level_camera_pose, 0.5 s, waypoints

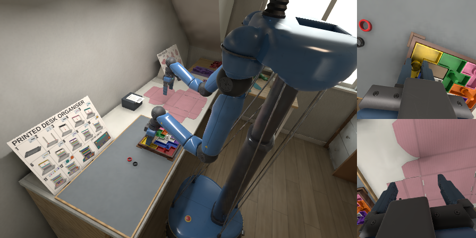R 9 729 1283, 0 100 0, 40 0 92, 94. L -75 806 800, -20 98 5, 23 0 97, 24. Base. Camera 869, 8 61 79, 99 -12 0
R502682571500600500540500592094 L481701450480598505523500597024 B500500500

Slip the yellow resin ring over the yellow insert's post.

L481703450480598505523500597039
